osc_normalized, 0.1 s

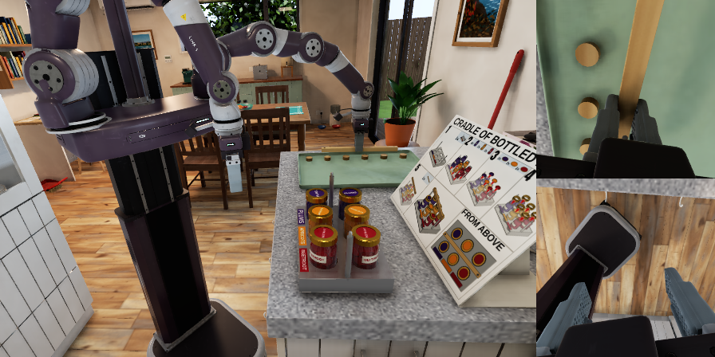R 285 53 174, -1 0 -100, 81 -59 -1, 80. L 301 675 76, 1 2 -100, 56 -83 -1, 17. Base. Camera 812 -349 480, -64 63 -43, 72 69 -6

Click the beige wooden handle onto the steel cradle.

[0.000, 0.001, -0.002, 0.000, 0.000, 0.000, -0.70, 0.000, 0.001, 0.149, 0.000, -0.002, -0.087, 0.81, 0.000, 0.000, 0.000]
